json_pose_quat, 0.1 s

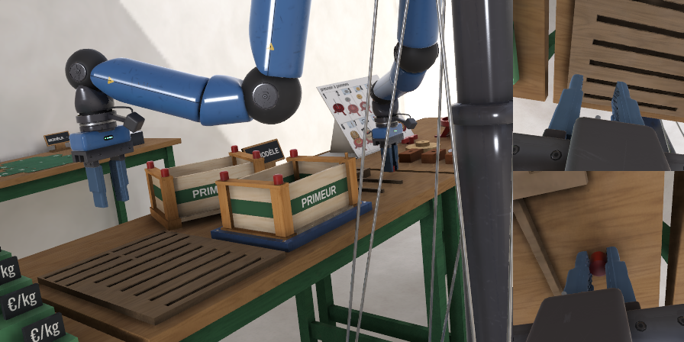R 410 -524 19, 0 -1 -100, 1 -100 1, 19. L 407 410 174, 0 0 -100, 2 -100 0, 34. Base. Camera -490 939 383, 69 -70 -19, -72 -68 -13
{"right": {"position": [0.410, -0.524, 0.019], "rotation": [0.003, 1.000, 0.007, -0.001], "gripper": 0.019}, "left": {"position": [0.407, 0.410, 0.174], "rotation": [0.000, -1.000, -0.008, 0.001], "gripper": 0.034}, "base": [0.000, 0.000, 0.000]}

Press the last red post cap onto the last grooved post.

{"right": {"position": [0.401, -0.493, 0.050], "rotation": [0.002, 1.000, 0.006, -0.001], "gripper": 0.000}, "left": {"position": [0.407, 0.411, 0.174], "rotation": [0.000, -1.000, -0.008, 0.000]}}
